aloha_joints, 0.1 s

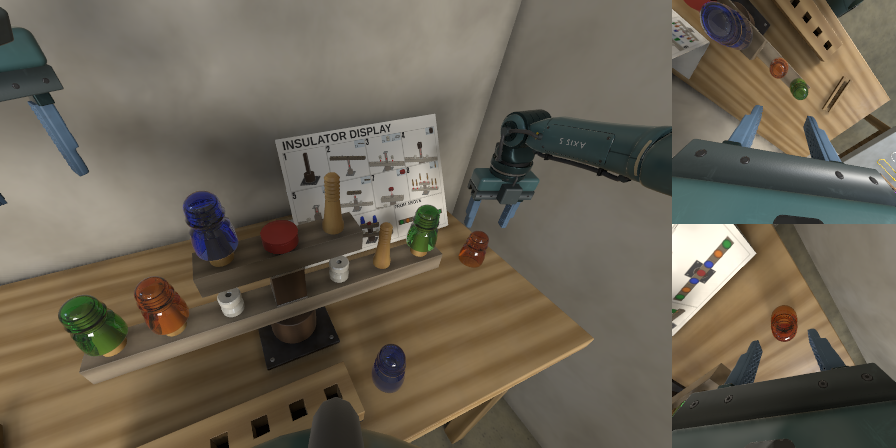R joints 96 32 -116 49 -71 77 14, 613 -331 123, 0 0 -100, -2 -100 0, 65. L joints 127 63 -93 107 116 -113 -77, 369 301 382, 0 0 -100, -80 60 0, 59. Torso joints 357. Base. Head 0 40. Camera 115 0 534, 76 0 -64, 0 -100 0
[2.214, 1.101, -1.622, 1.876, 2.030, -1.969, -1.352, 0.53, 1.682, 0.563, -2.025, 0.853, -1.238, 1.338, 0.251, 0.59, 0.357, 0.000, 0.000, 0.000, 0.000, 0.700]

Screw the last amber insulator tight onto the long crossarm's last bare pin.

[2.213, 1.100, -1.622, 1.875, 2.030, -1.969, -1.354, 0.53, 1.673, 0.565, -2.024, 0.858, -1.242, 1.322, 0.255, 0.59, 0.357, 0.000, 0.000, 0.000, 0.003, 0.702]
